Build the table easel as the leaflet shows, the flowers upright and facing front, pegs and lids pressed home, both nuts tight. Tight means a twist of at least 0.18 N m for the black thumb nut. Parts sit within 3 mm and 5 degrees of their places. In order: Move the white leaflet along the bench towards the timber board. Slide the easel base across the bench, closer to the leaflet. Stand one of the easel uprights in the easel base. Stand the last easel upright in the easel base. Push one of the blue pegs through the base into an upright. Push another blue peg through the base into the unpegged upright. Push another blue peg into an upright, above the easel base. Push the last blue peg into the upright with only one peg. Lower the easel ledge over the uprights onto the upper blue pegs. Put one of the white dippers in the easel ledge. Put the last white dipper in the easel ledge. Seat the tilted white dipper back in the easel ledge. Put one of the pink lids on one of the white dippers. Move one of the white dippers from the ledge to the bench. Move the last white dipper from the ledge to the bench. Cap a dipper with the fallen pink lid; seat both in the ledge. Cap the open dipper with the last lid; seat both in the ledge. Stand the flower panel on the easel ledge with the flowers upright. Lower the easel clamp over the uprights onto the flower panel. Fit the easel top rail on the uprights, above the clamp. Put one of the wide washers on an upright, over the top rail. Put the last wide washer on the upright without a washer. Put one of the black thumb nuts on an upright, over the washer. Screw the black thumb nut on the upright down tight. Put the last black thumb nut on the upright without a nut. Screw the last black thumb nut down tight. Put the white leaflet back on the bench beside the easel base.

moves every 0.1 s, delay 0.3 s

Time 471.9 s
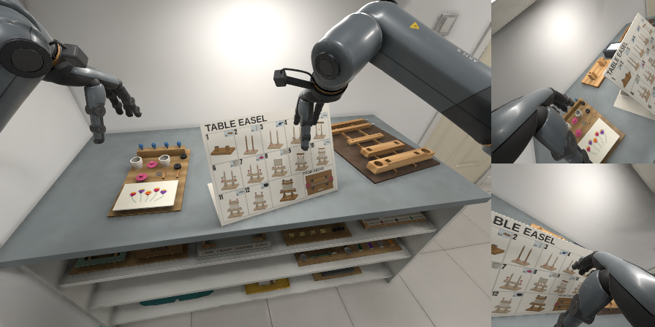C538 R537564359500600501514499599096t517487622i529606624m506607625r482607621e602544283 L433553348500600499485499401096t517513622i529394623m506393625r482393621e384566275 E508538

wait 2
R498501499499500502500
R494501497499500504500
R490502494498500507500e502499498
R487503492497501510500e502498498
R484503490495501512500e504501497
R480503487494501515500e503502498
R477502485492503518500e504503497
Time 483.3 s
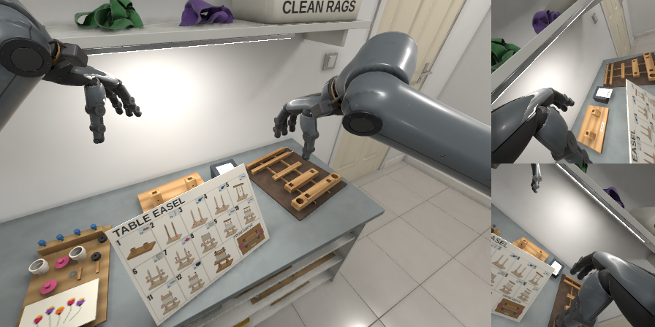C538 R527565347496599511452489587071t517503624i527589625m506590625r484590621e612555274 L433553348500600499486499401096t517513622i529394623m506393625r482393621e385566275 E508538

R467518505496499497500t500508500i500495500m500495500r500495500
R467517504496499497500t500502500i500497500m500496500r500497500
R466517504496499496500t500502500
R466517505496499496500t500506499i500495499m500497499 L500500500
R466516505496499497500t500501500i500499500m500499500
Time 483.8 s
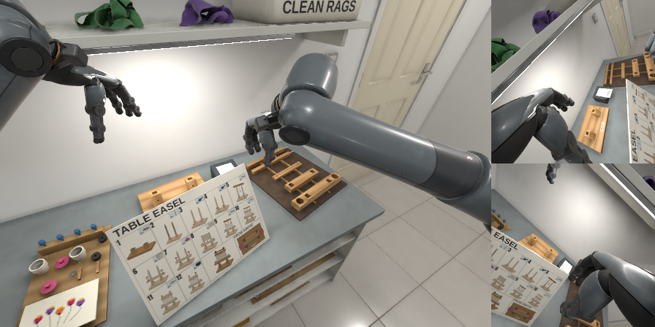C538 R509575350503600503449499586040t517519624i526574625m506575625r485575621e598557286 L433553348500600499486499401096t517513622i529394623m506393625r482393621e385566275 E508538

R466515504496499497500t499500500
R466515503495499497500e465496512
R466515502495499497500e465494510
R466515502494498497500
R466516501493498496500
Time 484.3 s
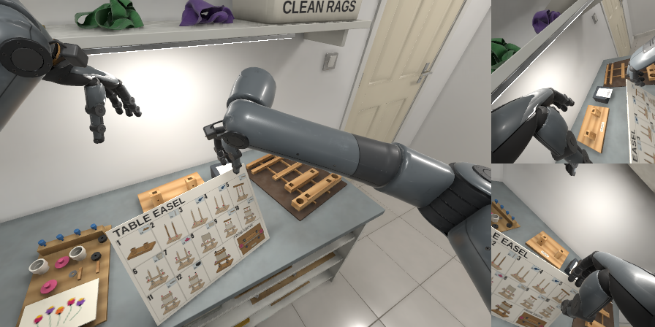C538 R491584352511599494448511585036t517521624i526572625m506573625r485574621e580557295 L433553348500600499486499401096t517513622i529394623m506393625r482393621e385566275 E508538

R466517499492497496500
R468519497491496496500
R471519495490496495500
R475518494491496495500
R480516494492497496500
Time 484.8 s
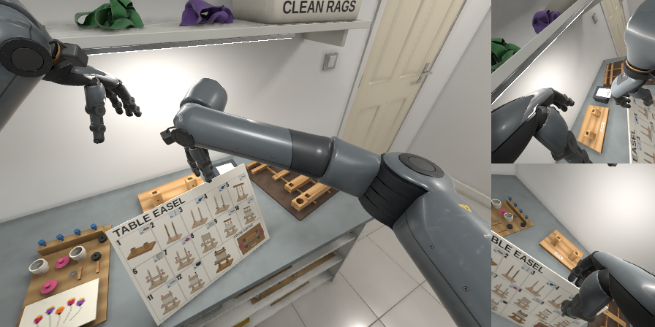C538 R472593352519596480446527580036t516521624i526572625m506573625r485574621e558555299 L433553348500600499486499401096t517513622i529394623m506393625r482393621e385566275 E508538

R487512496494498498500
R493507497496498499500
hold
hold
hold
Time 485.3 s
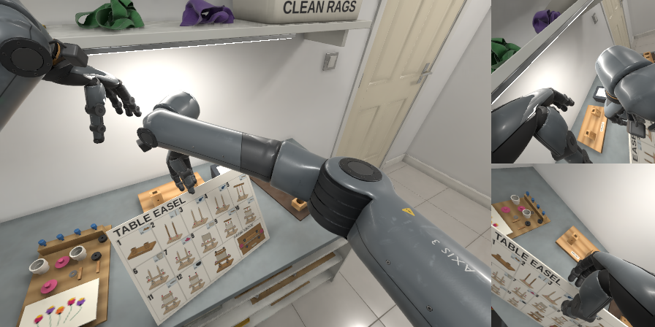C538 R462602349527590467444543571036t516521624i526572625m506573625r485574621e538555297 L433553348500600499486499401096t517513622i529394623m506393625r482393621e385566275 E508538

hold
R499502501
R498504503e496495499
R497506505e492494498
R497508506e491496497
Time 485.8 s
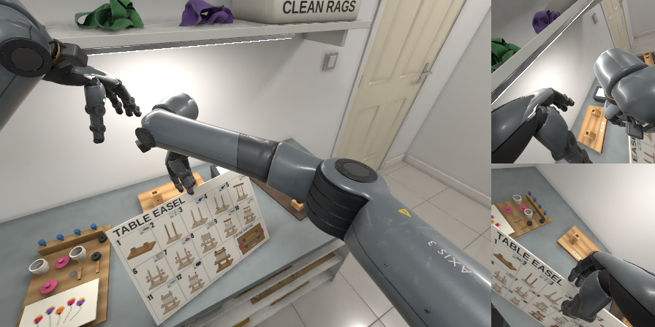C538 R461602349527590466444544570036t516521624i526572625m506573625r485574621e536555297 L433553348500600499486499401096t517513622i529394623m506393625r482393621e385566275 E508538

R499512504e495497499
R501513501e500496501
R503512499e505498502
R503511496e507499503
R503509496e506499503
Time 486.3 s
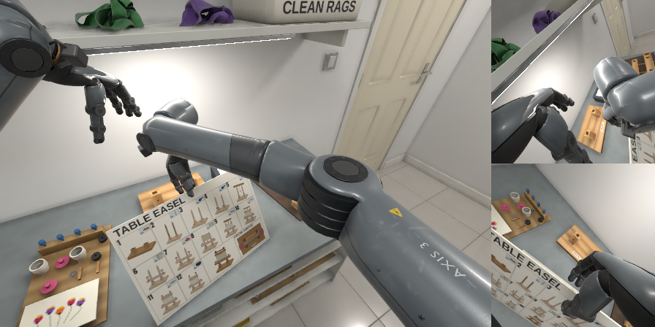C538 R460607351528590466444544570036t516521624i526573625m506573625r485574621e533553296 L433553348500600499485499401096t517513622i529394623m506393625r482393621e385566275 E508538

R502505498500501500500e504497501
Re502499500
hold
hold
hold
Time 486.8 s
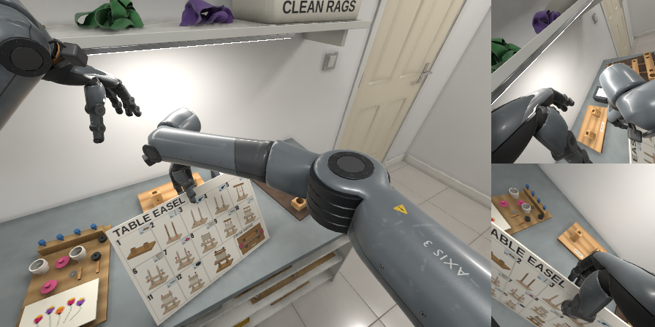C538 R461612350527590466444544570036t516521624i526573625m506573625r485574621e535552296 L433553348500600499486499401096t517513622i529394623m506393625r482393621e385566275 E508538

hold
hold
R501500500
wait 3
Rt500505500i500495500m500495500r500495500
hold
Rt500505500i500495500m500495500r500495500
Rt500504500i499495500m500495500r500495500
Rt500504500i500495500m500495500r500495500
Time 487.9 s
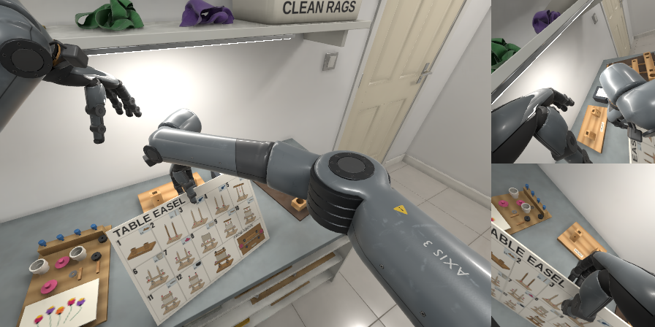C538 R461612350527590466444544570031t516523624i526570625m506570625r485571621e535552297 L433553348500600499486499401096t517513622i529394623m506393625r482393621e385566275 E508538

Rt500504500i499495500m500495500r500494500
Rt500504500i499494500m500495500r501494500
Rt500505500i499494500m500495500r501494500
Rt500505500i499494500m500495500r501494500
Rt500505500i499494500m500495500r501494500
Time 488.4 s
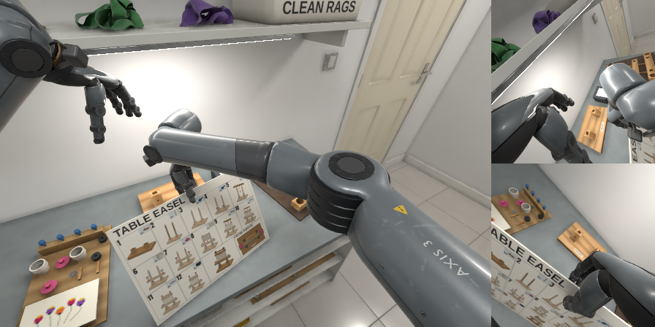C538 R461612350527590466444544570017t516529624i525563625m506563625r486563621e535552297 L433553348500600499486499401096t517513622i529394623m506393625r482393621e385566275 E508538

Rt500505500i499494500m500495500r501494500
Rt500505500m500494500r500495500
Rt500505500i500499499
Rt501509497i499493497m500498498r500497499
Rt504526488i499483493m500494496r500494498
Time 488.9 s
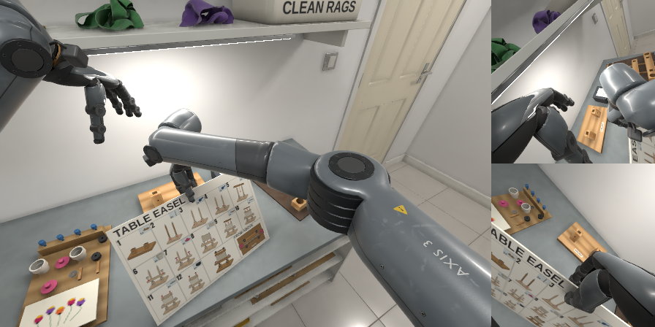C538 R461612350527590466444544570002t516536624i524554625m506555625r487554622e535552296 L433553348500600499486499401096t517513622i529394623m506393625r482393621e385566275 E508538

Rt507541476i498474487m500488493r501492496
R500499500t508544471i498472484m500487492r501491496
Rt508544472i498471484m500486493
hold
hold
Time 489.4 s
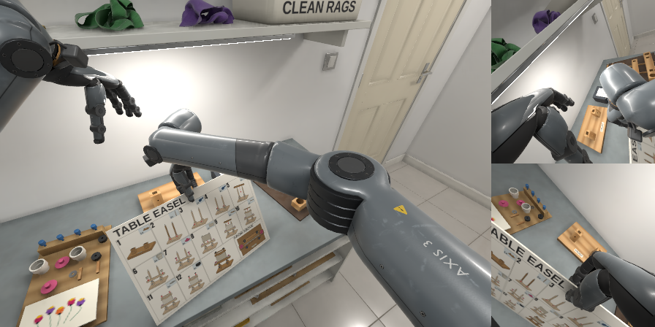C538 R461612350527590466444544570000t516539623i524552625m506552624r487552622e535552296 L433553348500600499486499401096t517513622i529394623m506393625r482393621e385566275 E508538

hold
R500498499
R500496499
R500492500
R501488500
R501484500
R500480500
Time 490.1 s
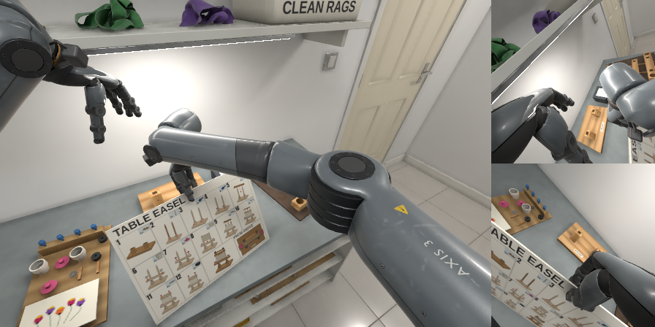C538 R461611350527590466444544570000t516539623i524551625m506552624r487552622e536552296 L433553348500600499486499401096t517513622i529394623m506393625r482393621e385566275 E508538

R500480499
R500482499
R500487499
R500491500
hold
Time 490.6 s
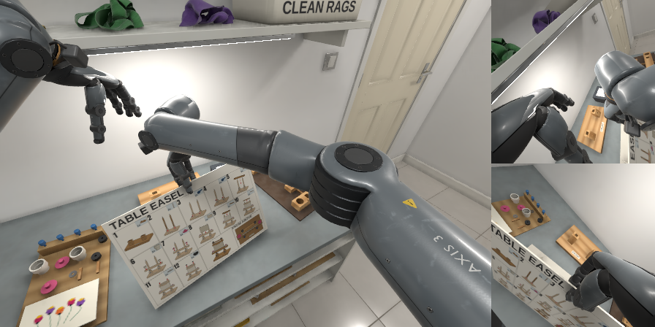C538 R461603350527590466444543571000t516539623i524552625m506551624r487550621e536548297 L433553348500600499486499401096t517513622i529394623m506393625r482393621e385566275 E508538

hold
Rt510544472m500488493
hold
hold
hold
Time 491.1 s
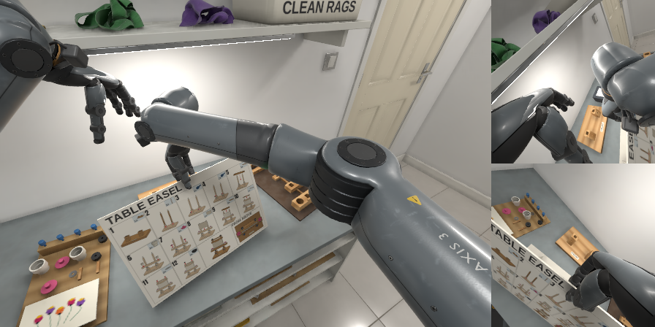C538 R461599350527590466444543571000t516539623i524552625m506551624r487551621e536546296 L433553348500600499486499401096t517513622i529394623m506393625r482393621e385566275 E508538

R502499500499497499500
R504498500499494499500
R508497501499489500500
R512496502498485500500
R516496502497481499500
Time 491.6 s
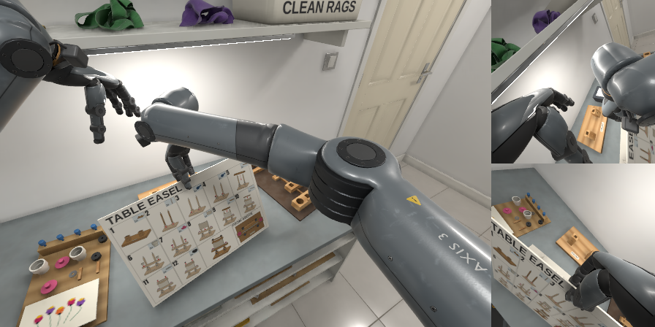C538 R462599350528590466443544569000t517539623i524552625m506551624r487550621e535547296 L433553348500600499486499401096t517513622i529394623m506393625r482393621e385566275 E508538

R517495502497478499500
R519495502497477499500e505498501
R520496502497477499500e506497501
R522497502497477499500e508498501
R524497501497477499500
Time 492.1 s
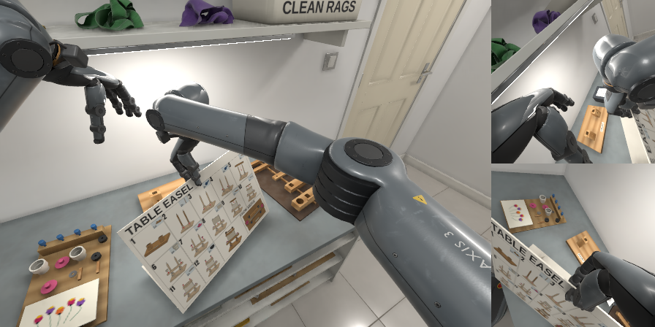C538 R469598351538588473425547547000t517539623i524552625m506551624r487550621e538547297 L433553348500600499486499401096t517513622i529394623m506393625r482393621e384566275 E508538

R526497500498477499500
R527498501499477499500
R529499501500477499500
R530499501500477499500
R532501501501478499500
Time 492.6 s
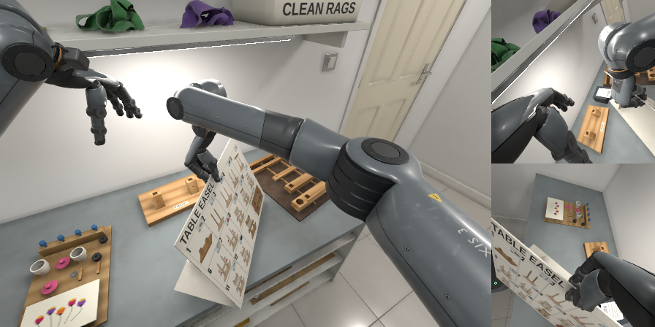C538 R481597353548587488413549509000t517539623i524552625m506551624r487550621e544548298 L433554348500600499486499401096t517513622i529394623m506393625r482393621e385567274 E508538

R534502501501478498500e528499499
R535503501501477498500
R535503502502477498500t508545471i498470483m500489494r500495498
R533504502502480498500
R529504501502483498500
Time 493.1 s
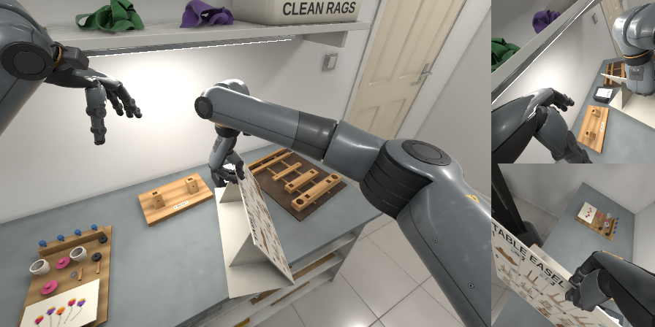C538 R499597355549586511418550472000t517539623i524552625m506551624r487550621e558548299 L433554348500600499485499401096t517513622i529394623m506393625r482393621e385566275 E508538

R521503500501488498500
R512501500501493499500
R504500500500497499500
R501499500
hold
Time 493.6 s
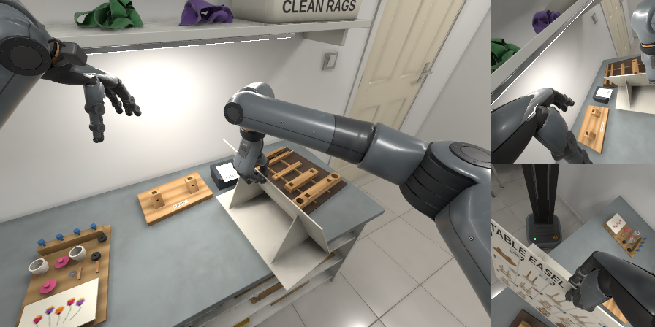C538 R515599356544584531434554447000t516539623i524552625m506551624r487550621e572549298 L433553348500600499485499401096t517513622i529394623m506393625r482393621e384566275 E508538

R500499500501500500500
hold
hold
R500500498501500499500
R500502498
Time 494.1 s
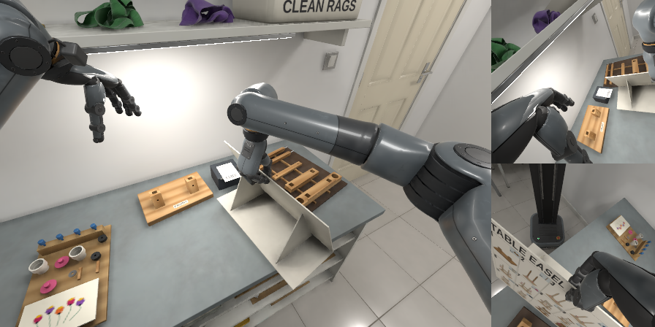C538 R516599356544584532436554445000t516539623i524552625m506551624r487550621e573549298 L433553348500600499485499401096t517513622i529394623m506393625r482393621e385566275 E508538

R500506497501500498500
R501509496502500497500
R501512496502500497500
R501514498502500498500e501502500
R500514498
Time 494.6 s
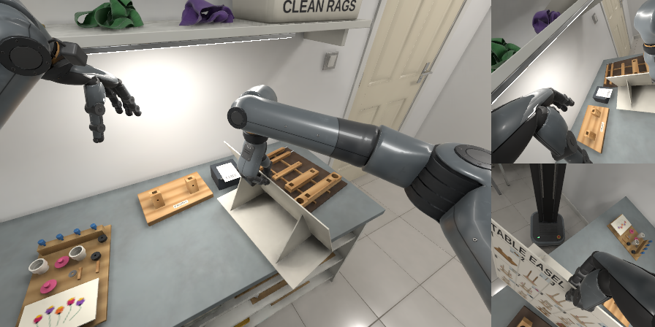C538 R516601356545583533437555446000t516539623i524552625m506551624r487550621e573550297 L433553348500600499485499401096t517513622i529394623m506393625r482393621e385566275 E508538

R500513499
R500512499
R500509499
R500507500
R500505500
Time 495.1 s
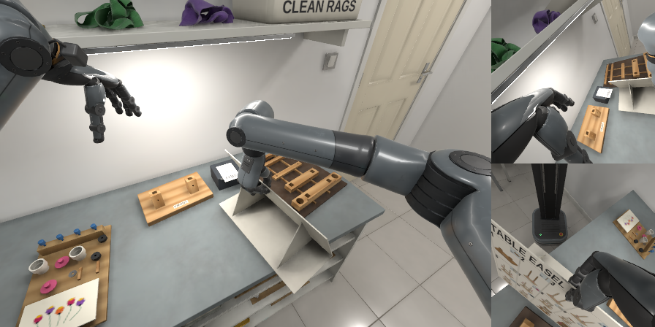C538 R517609355547581535438558447000t516539623i524552625m506551624r487550621e574552297 L433553348500600499486499401096t517513622i529394623m506393625r482393621e385566275 E508538

R500504499
R501504499
hold
hold
R501504500t505526489i499485493m500495497r500497499
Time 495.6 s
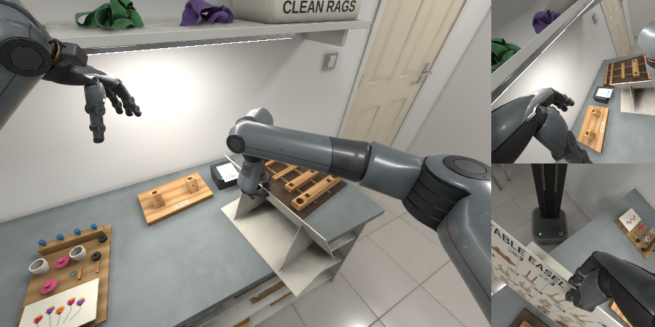C538 R517612355547581535438558447000t516538623i524551625m506551624r487550621e574554298 L433553348500600499486499401096t517513622i529394623m506393625r482393621e385566275 E508538

Rt500501500i500499500m500499500r500499500
Rt500499500i500501500m500501500r500501500
R501504500t500499499i500502500m500502500r500502500
Rt500500499i500503500m500503500r500503500
Rt500500499i501507501m500504500r500504500
Rt501495499i501514499m500509500r499511500
Rt501489500i502522498m500513501r499511500
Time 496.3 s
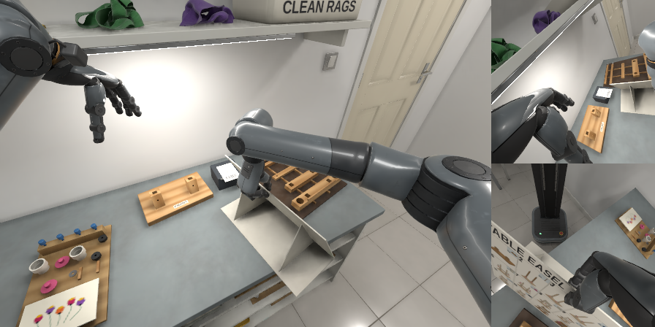C538 R517613355547581535438559447002t516534624i524550625m506552624r487551621e574554298 L433553348500600499485499401096t517513622i529394623m506393625r482393621e385566275 E508538

Rt501487500i502517498m500514501r499514500
Rt500494500i501509499r499510500
Rt500499500i500501501
hold
hold
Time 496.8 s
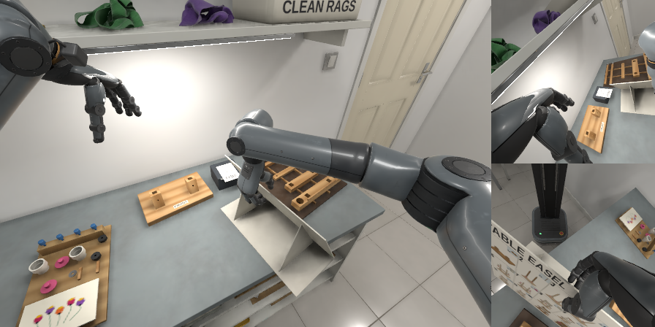C538 R517613355547581535438559447030t517522623i526571624m506568625r486566621e574555297 L433553348500600499486499401096t517513622i529394623m506393625r482393621e385566275 E508538

hold
R499498499 L496505501502501499500e498504494
R498495498 L491511503504501497500e494510484
R494490495 L483520504508502495500e494524475
R491484493 L476527504511504493500e498543469
R489474492 L468532501514506490500
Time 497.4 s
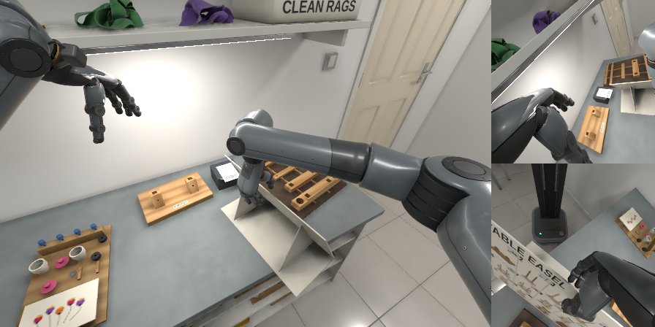C538 R517613355547581535438559447031t517523623i526570625m506570625r485570621e574555297 L433554348501600500485500401096t517513622i529394623m506393625r482393621e384567274 E508538

R489465492 L463533497516507488500
R493461494 L461526487515508488500
R496462496 L464514476513509490500
R499471498e496483500 L469498467509510492500
R500482499 L475484463504509495500
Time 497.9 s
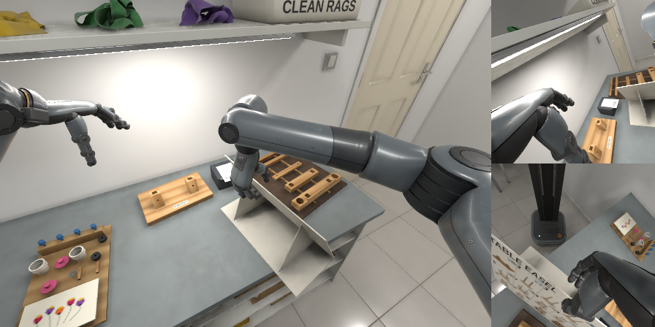C538 R512601352547581535438559447031t517523623i526570625m506570625r485570621e573550298 L419568350518596522479525406096t517513622i529394623m506393625r482393621e386591256 E508538

R500491501 L485471465498506499500
L496463469492503504500
R501500500 L511458475488499508500
L525458482486495511500
L537462489485491513500
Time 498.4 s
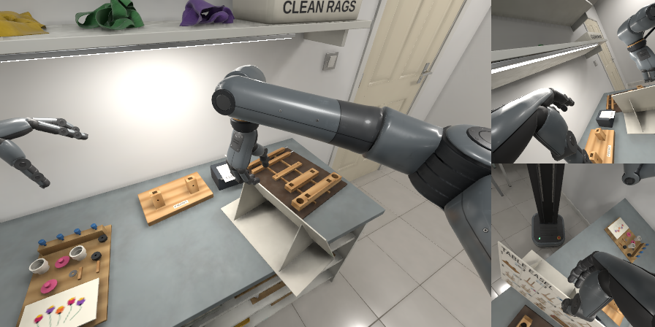C538 R511588351547581535438559447031t517523623i526570625m506570625r485570621e572543298 L404565334534589531470541414096t517513622i529394623m506393625r482393621e391602245 E508538

L544467494486489513500
L544474497488489512500
L540480499491491510500
L529486499494493507500
L517492499497496504500
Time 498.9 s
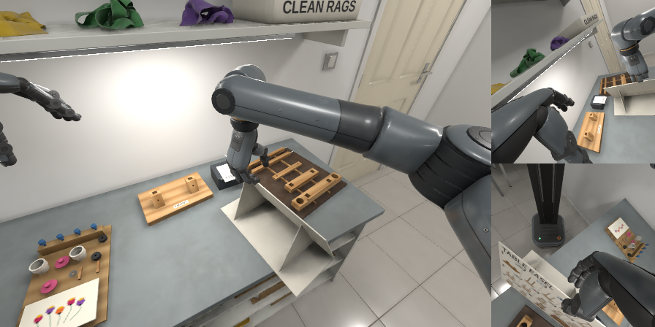C538 R511588351547581535438559447031t517523623i526570625m506570625r485570621e572543298 L417545324513599509475512404096t517513622i529394623m506393625r482393621e378573252 E508538

L507496500499498501500
hold
hold
hold
B500500499
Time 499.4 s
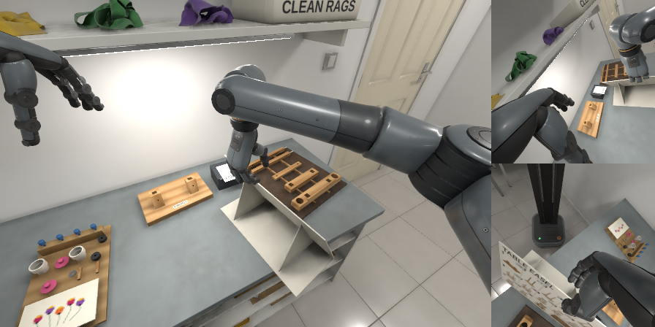C538 R511588351547581535438559447031t517523623i526570625m506570625r485570621e571543298 L430538323499600499486499401096t517513622i529394623m506393625r482393621e376550254 E508538

B500500495
B500500486
B500500475
L502500500 B500500465
B500500456
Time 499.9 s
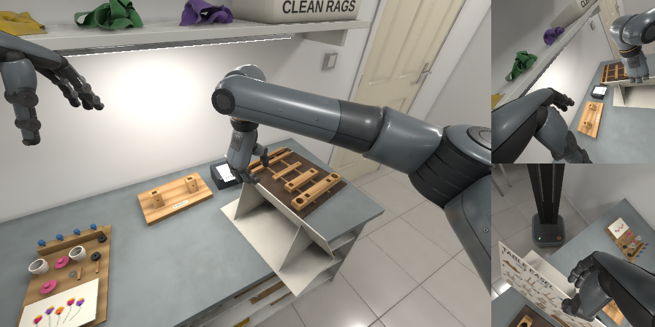C538 R511588351547581535438559447031t517523623i526570625m506570625r485570621e572543298 L430538323500600500486500401096t517513622i529394623m506393625r482393621e376551254 E508538

R503500500 B500500449
B500500442
L501500500 B500500435
B500500430
R501500500 B500500426
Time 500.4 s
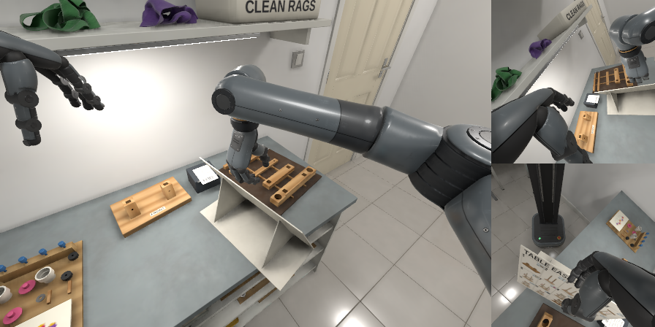C538 R511588351547581535438559447031t517523623i526570625m506570625r485570621e572543297 L430538323500600499486499401096t517513622i529394623m506393625r482393621e376551254 E508538

L501499500 B500500423
L501499500500501500500 B500500420
B500500419
L500500499500500500500 B500500419
B500500422
